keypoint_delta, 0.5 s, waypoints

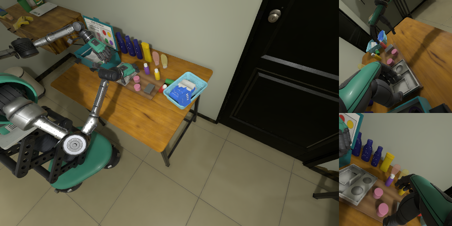R -289 664 666, -4 96 28, 50 -22 84, 85, tips 15 -4 124, 21 97 125, 4 97 125, -12 97 122, -27 94 107. L -486 678 834, 0 100 0, -84 0 54, 28, tips 15 -25 124, 21 -69 126, 4 -69 126, -12 -69 122, -28 -71 109. Base. Camera 1528, -6 86 51, 100 7 0

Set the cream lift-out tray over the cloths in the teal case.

R502501500501498503497501496t500500500i500500500m500500500r500500500l499503498 L502501500495500502502500498t500500500m500500500r500500500l500500500 B541411501
